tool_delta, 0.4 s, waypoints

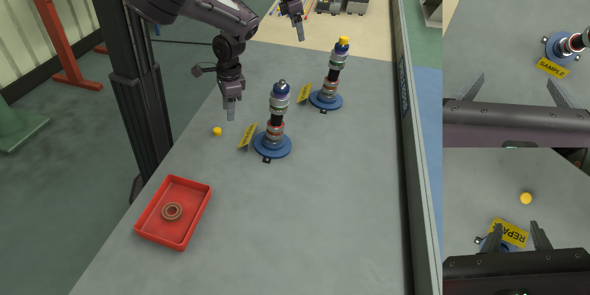R 14 547 699, 0 100 0, -22 0 98, 47. L 274 456 1054, 34 94 1, 2 0 -100, 110. Base. Camera 1477, -1 71 70, 100 1 0

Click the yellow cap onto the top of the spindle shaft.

R532525558499500485500 L500500500 B500500500
